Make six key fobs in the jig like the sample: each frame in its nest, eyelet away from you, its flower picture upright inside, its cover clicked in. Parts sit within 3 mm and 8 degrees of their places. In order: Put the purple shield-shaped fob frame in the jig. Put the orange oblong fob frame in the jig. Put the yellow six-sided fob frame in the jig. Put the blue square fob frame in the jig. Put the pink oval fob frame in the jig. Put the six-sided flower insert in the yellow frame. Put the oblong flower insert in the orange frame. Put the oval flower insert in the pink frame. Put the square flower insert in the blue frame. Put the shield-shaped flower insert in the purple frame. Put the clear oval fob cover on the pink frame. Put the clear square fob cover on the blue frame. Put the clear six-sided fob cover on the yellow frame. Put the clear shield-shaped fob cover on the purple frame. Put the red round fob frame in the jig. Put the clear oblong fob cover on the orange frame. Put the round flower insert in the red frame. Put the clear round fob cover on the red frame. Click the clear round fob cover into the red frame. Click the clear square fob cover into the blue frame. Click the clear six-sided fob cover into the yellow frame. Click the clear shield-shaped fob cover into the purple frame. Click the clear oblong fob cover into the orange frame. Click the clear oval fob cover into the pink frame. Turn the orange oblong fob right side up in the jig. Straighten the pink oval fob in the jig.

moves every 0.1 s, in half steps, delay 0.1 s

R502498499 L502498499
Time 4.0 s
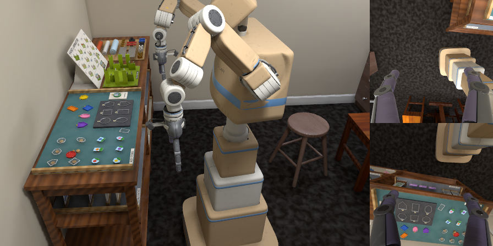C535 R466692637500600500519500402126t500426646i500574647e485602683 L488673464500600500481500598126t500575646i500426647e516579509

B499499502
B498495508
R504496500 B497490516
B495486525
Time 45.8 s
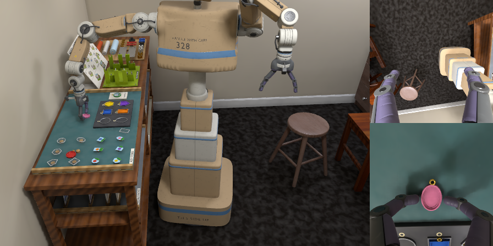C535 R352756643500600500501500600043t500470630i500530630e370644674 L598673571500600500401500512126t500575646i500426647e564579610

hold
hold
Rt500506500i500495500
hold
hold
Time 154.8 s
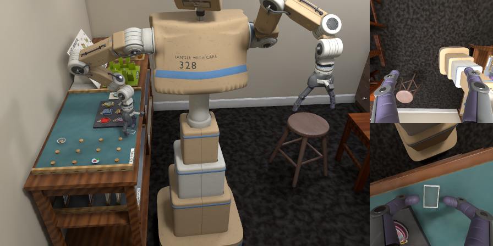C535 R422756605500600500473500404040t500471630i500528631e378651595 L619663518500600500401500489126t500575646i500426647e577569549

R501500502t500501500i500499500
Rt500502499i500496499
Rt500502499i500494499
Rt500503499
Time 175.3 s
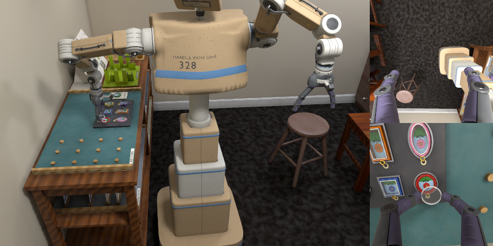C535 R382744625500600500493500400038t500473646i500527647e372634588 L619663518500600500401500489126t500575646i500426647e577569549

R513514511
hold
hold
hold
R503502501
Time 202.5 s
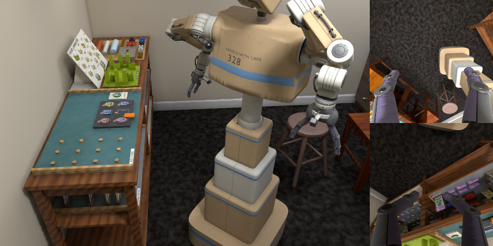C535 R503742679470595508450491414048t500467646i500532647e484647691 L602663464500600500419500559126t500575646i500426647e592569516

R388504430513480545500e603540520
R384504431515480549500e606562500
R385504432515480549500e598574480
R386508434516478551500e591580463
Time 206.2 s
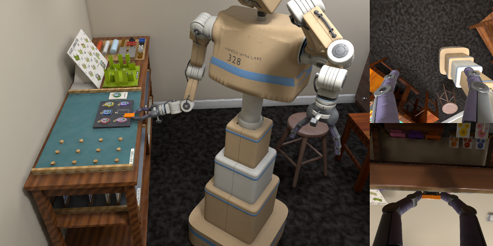C535 R423753639402517494506501400033t500475646i500524647e510691654 L602663464500600500419500559126t500575646i500426647e592569516

Rt500509497i500487496
R501496502t500510497
R501492502
R501486502
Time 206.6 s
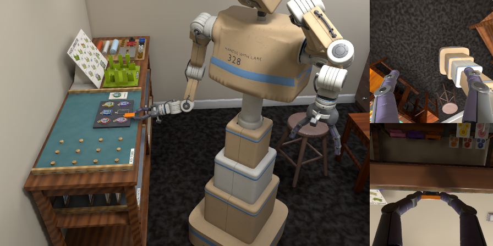C535 R423753639402518494506501400031t500475646i500523646e510691654 L602663464500600500419500559126t500575646i500426647e592569516

R502478499t500509498i500487496
R502474499
R501472502
R503478501
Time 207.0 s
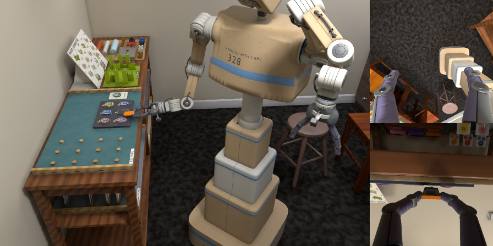C535 R423748639402518494506500400031t500475646i500523646e510689659 L602663464500600500419500559126t500575646i500426647e592569516

R503486501
hold
hold
hold
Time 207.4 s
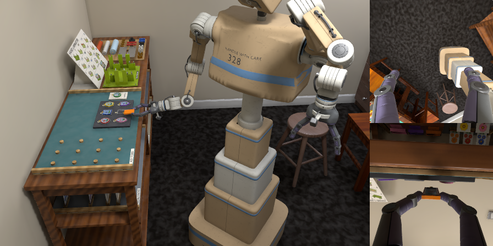C535 R423746639402518494506501400031t500475646i500523646e510688663 L602663464500600500419500559126t500575646i500426647e592569516

R500492500496500500500
R500486500488502499500
R501482502472504499500
R502478504459508499500
R500474504447510499500
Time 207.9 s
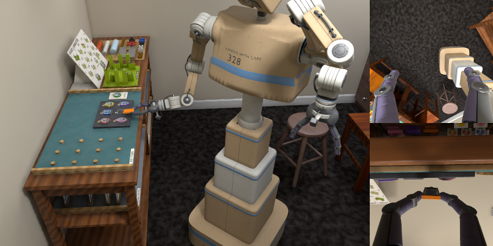C535 R423745639402518494505490401031t500475646i500523646e511687664 L602663464500600500419500559126t500575646i500426647e592569516

R497474504437510497500
R495474507433510497500
R494474510426512497500
R492476511419514498500
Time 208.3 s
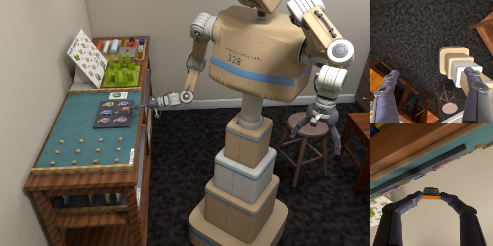C535 R422740640402517494497449414031t500475646i500523646e513685668 L602663464500600500419500559126t500575646i500426647e592569516

R490480512417514497500
R489482513414514496500e507496510
R487486514410514496500
R485490515408514497500
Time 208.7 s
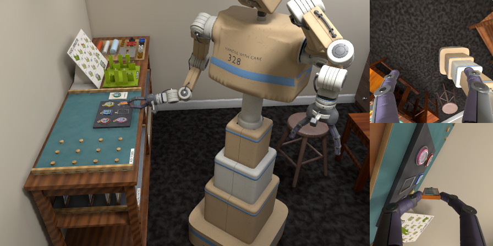C535 R420736643402516494487409460031t500475646i500523646e516684670 L602663464500600500419500559126t500575646i500426647e592569516

R486494516407514495500
R488498516409514494500
R488504516409514494500
R487508514410514496500
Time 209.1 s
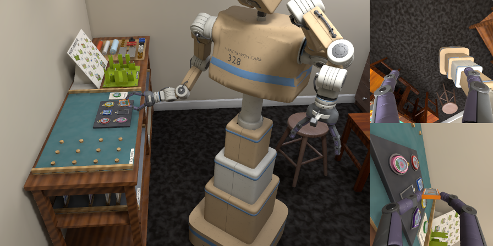C535 R416735646401516494483405527031t500475646i500523646e519684669 L602663464500600500419500559126t500575646i500426647e592569516

R490512512412514497500
R492514511417512497500
R493516508421510497500
R495516507427510496500
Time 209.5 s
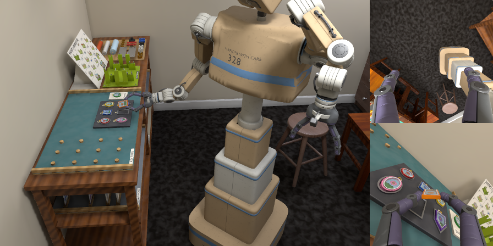C535 R413738648401514494486441580031t500475646i500523646e520687664 L602663464500600500419500559126t500575646i500426647e592569516

R497518506434510495500
R500518504444508496500
R499514503452508499500
R501512502470504498500
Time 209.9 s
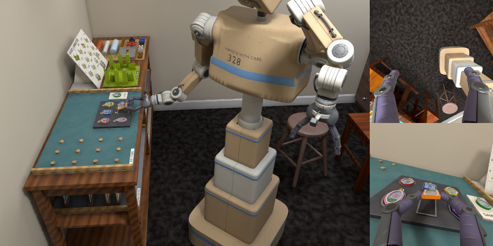C535 R412742649401514493492487599031t500475646i500523646e520690659 L602663464500600500419500559126t500575646i500426647e592569516

R503510501
hold
hold
R500496500
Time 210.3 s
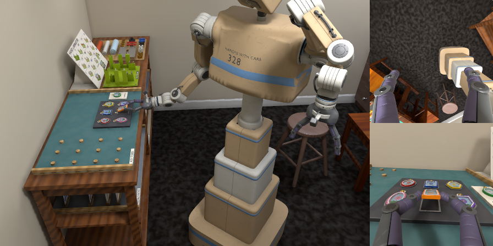C535 R412745650401514493493500600031t500475646i500523646e519691656 L602663464500600500419500559126t500575646i500426647e592569516

hold
hold
hold
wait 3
R501502502
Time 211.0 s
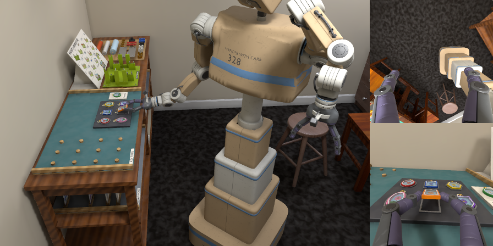C535 R412745649401514493493500600031t500475646i500523646e519691657 L602663464500600500419500559126t500575646i500426647e592569516

R501510502
R500512500
R503512501
R503510501
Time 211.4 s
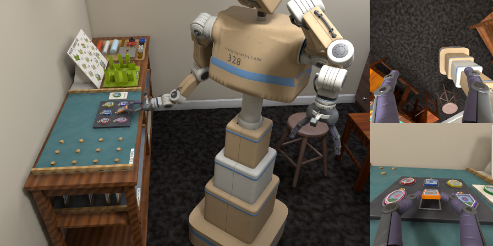C535 R412747650401514493493500600031t500475646i500523646e517691655 L602663464500600500419500559126t500575646i500426647e592569516

R503510501
R501508502
R501506502
hold
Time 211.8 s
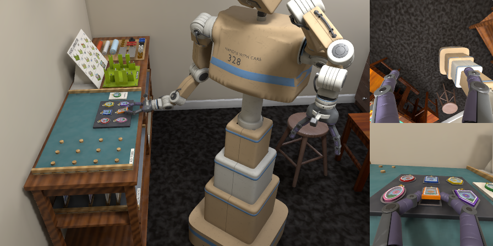C535 R412750650401514493493500600031t500475646i500523646e515692653 L602663464500600500419500559126t500575646i500426647e592569516

hold
hold
Rt500505499i500494499
R502498499t500501500i500499500
Rt500498500i500502500
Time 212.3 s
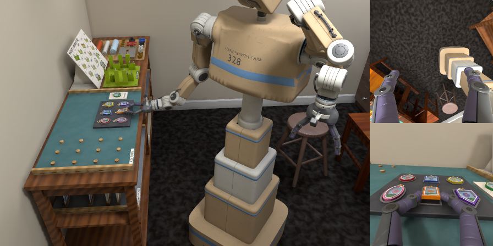C535 R412750650401514493493500600031t500475646i500523646e515692653 L602663464500600500419500559126t500575646i500426647e592569516

Rt500496500i500504500
Rt500489500i500511500
Rt500478500i500523500
Rt500469500i500532500
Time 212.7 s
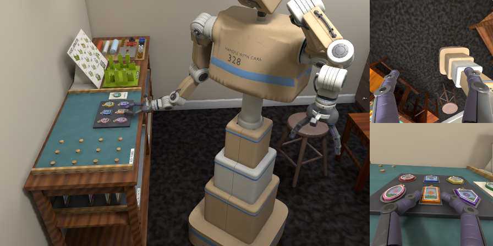C535 R412750649401514493493500600040t500471646i500527647e515692652 L602663464500600500419500559126t500575646i500426647e592569516

Rt500464500i500537500
Rt500474500i500530499
hold
Rt500492498i500511498
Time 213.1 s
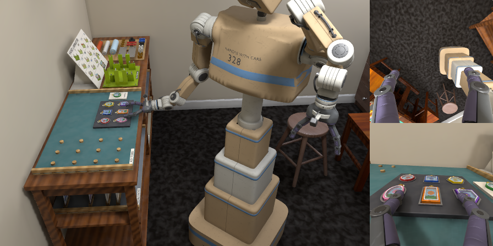C535 R412750650401514493493500600114t500434647i500564648e515692652 L602663464500600500419500559126t500575646i500426647e592569516

Rt500490497i500512497
Rt500488496i500514496
R498498501498500501500t500487495i500515495
Rt500486494i500518493
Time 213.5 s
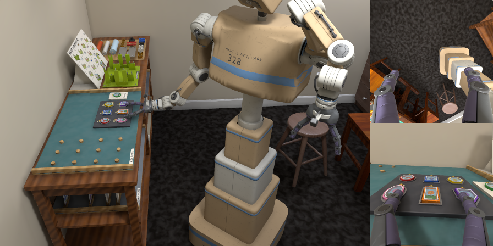C535 R412750650401514494493500600115t500433648i500564650e515692652 L603663464500600500419500559126t500575646i500426647e592569516

R498498501500500500500t500485493i500520492
Ri500521491
Ri500523490
Rt500487495i500525489
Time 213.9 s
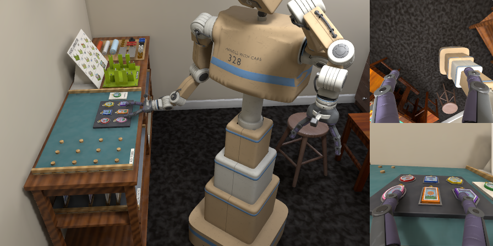C535 R412750650401514494494500600117t500431647i500565650e515692652 L603663464500600500419500559126t500575646i500426647e592569516

Rt500488496i500524489
R496494500t500489496i500524488
R496484502500500496500t500490497i500525488
R501474502500500491500i500523488e522486538
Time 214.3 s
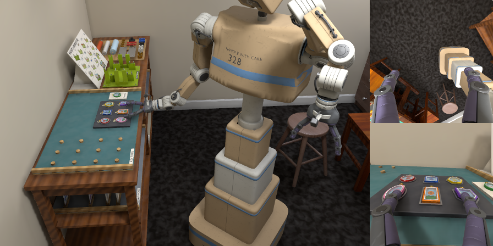C535 R413749649401514494494500600123t500431647i500570648e516692653 L603663464500600500419500559126t500575646i500426647e592569516

R508462507501500488500t500499500i500517490
R521454505501498488500t500503502i500499500
R536450504500498487500t500504502i500487507
R542452502500500487500i500484509
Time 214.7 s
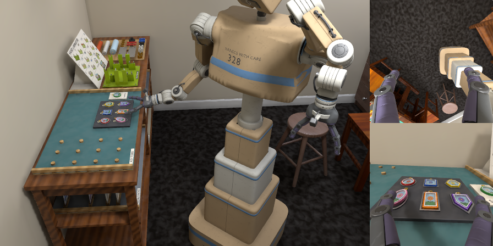C535 R414742650402522495494500600126t500423645i500591637e523688662 L602663464500600500419500559126t500575646i500426647e592569516

R546456501500500487500i500487507
R544464502501500488500
R539470502501500488500
R531478504500500491500
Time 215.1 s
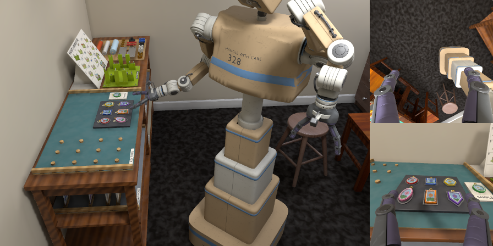C535 R423734650405532495495500600126t500425646i500576646e534681670 L602663464500600500419500559126t500575646i500426647e592569516

R523484501501500493500
R514490501
hold
hold
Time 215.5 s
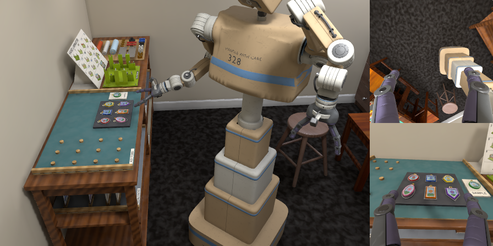C535 R428731650407537495495500600126t500425646i500574647e539678673 L602663464500600500419500559126t500575646i500426647e592569516

hold
hold
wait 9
R500496500507496496500t500505500i500494500
R498494496514494492500t500512500i500488500
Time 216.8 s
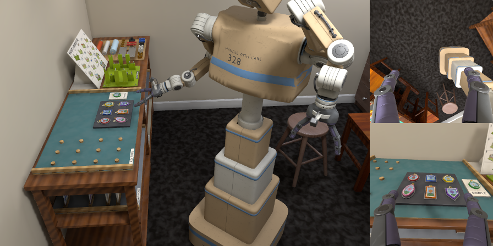C535 R429731650407537495495500600126t500426646i500574647e539678673 L602663464500600500419500559126t500575646i500426647e592569516

R494496494524490490500
R491498491532484488500t500510499i500490499
R487500489542478485500t500507500i500490500e459488529
R485500485549474481500t500506500i500489500
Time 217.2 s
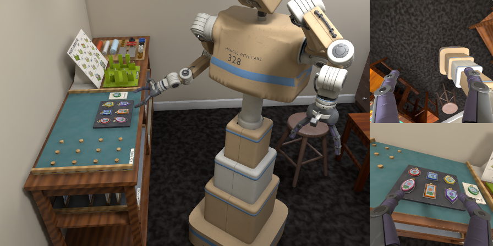C535 R427731649411546495484481597105t500439646i500561647e535676676 L602663464500600500419500559126t500575646i500426647e592569516

R485500485551470477500t500505500i500488500
R484502483550466475500t500506500i500489500
R483502484549464476500t500507500i500489496
R482502483549460476500t500508500i500488491
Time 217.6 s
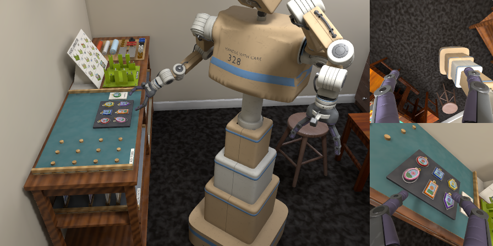C535 R423732645421561495458452577085t500446646i500547647e524673683 L602663464500600500419500559126t500575646i500426647e592569516

R483502482547458477500t500508500i500488486
R484502483546456476500t500508497i500489487
R484502483543454475500t500508494i500497493e401458510
R484504483539452475500t500508491i500497496e401462496
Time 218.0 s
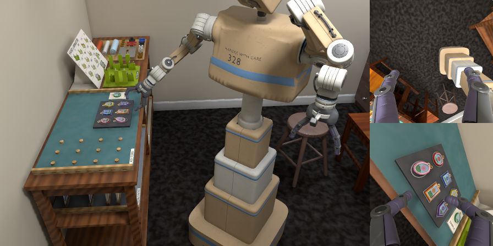C535 R420734641434575496430440539059t500456645i500532633e506666688 L602663464500600500419500559126t500575646i500426647e592569516

R484504483537450476500t500511488e405468483
R484504483534450475500t500511493i500496498e406468473
R484506483533446473500t500512499i500484494e404466465
R484506483531444472500t500497502i500499500e408464459
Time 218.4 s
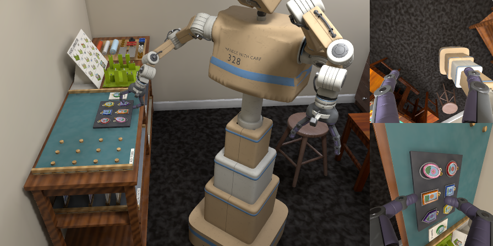C535 R416736638449586497414449494044t500469633i500530630e486659686 L602663464500600500419500559126t500575646i500426647e592569516

R484506483529444473500t500497496
R484506483525444475500t500497495
R485506485523442474500t500501496
R484506486520440474500t500502498
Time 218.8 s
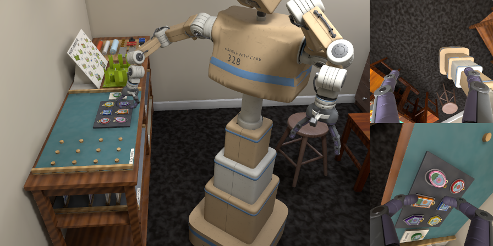C535 R412738634467594498419471450044t500468631i500528630e469652677 L602663464500600500419500559126t500575646i500426647e592569516

R484508486515440474500
R484510483512442476500
R486512482510444476500
R487512484508450480500
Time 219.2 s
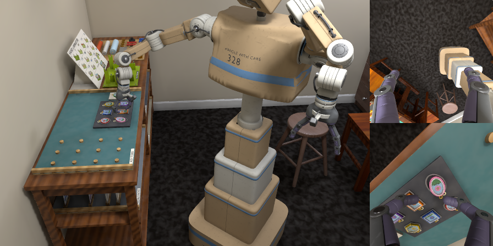C535 R409741631486599499445492417043t500470630i500529630e459652664 L602663464500600500419500559126t500575646i500426647e592569516

R488514486505458484500
R492516489502466487500
R496520493500478491500
R498520496500488496500
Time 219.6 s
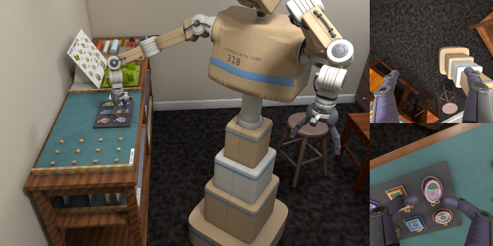C535 R406746628499600499470499404043t500470630i500529630e453654647 L602663464500600500419500559126t500575646i500426647e592569516

R502510499502494499500
hold
hold
hold
R505496502
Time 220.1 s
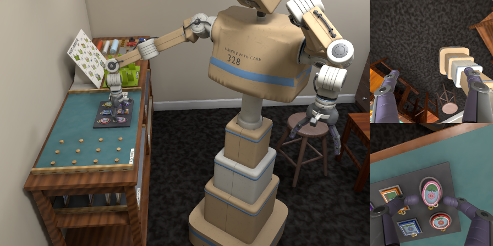C535 R406748628500600500474500403043t500470630i500529630e452654639 L602663464500600500419500559126t500575646i500426647e592569516

R505504502
R504518500
R504520498
R505512497501500502500
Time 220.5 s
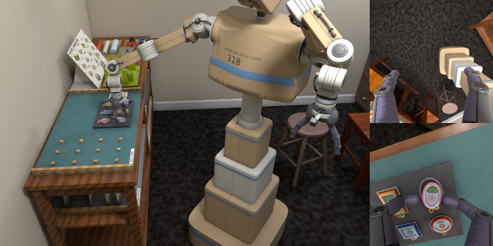C535 R406752628501600500474500403043t500470630i500529630e452654636 L602663464500600500419500559126t500575646i500426647e592569516

R507504501
hold
hold
hold
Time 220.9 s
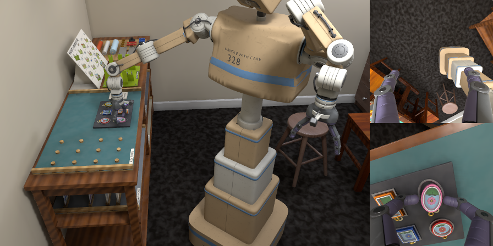C535 R406753628500600500474500403043t500470630i500529630e452655632 L602663464500600500419500559126t500575646i500426647e592569516

hold
hold
Rt500506500i500495500
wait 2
Rt500498500i500500501
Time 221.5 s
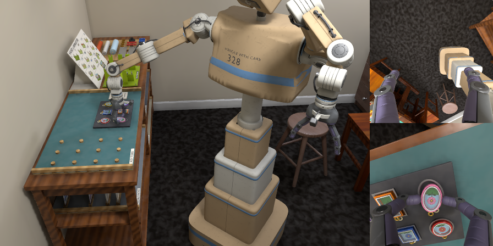C535 R406753628500600500474500403035t500474630i500526630e452655632 L602663464500600500419500559126t500575646i500426647e592569516

R504496500t500500499i500497499
Rt500502499i500494498e501502502
Ri500495498
Rt500503499i500495498
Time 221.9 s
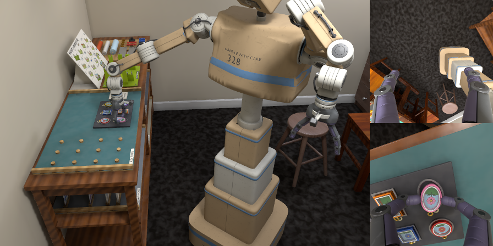C535 R406753628500600500474500403034t500474629i500525630e452655632 L602663464500600500419500559126t500575646i500426647e592569516

R505492502t500503499i500495499
R505480502500494500500
R507470501500484500500
R510472502500470500500t500504499i500495498
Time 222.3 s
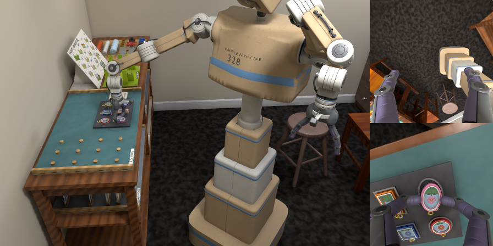C535 R405751628500600500477500403033t500474629i500524630e452655635 L602663464500600500419500559126t500575646i500426647e592569516

R512482501500460500500
R512494501498464501500
R509502500498476501500
R504504500500486500500
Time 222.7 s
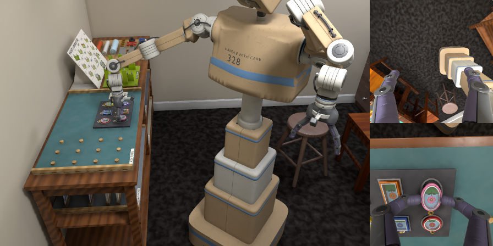C535 R407749628500600500502500400033t500475630i500524630e453655642 L602663464500600500419500559126t500575646i500426647e592569516

R504498500
hold
hold
hold
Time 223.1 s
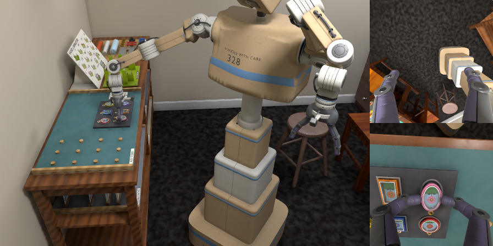C535 R407750628500600500506500400033t500475630i500524630e453655641 L602663464500600500419500559126t500575646i500426647e592569516

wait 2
R507496501
hold
R507494501
hold
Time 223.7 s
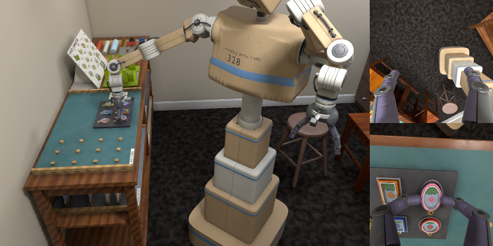C535 R407750628500600500506500400033t500475630i500524630e453655642 L602663464500600500419500559126t500575646i500426647e592569516

hold
R478490505497502504500
R485494506495500498500e485482438
R506502494494496492500e491488453
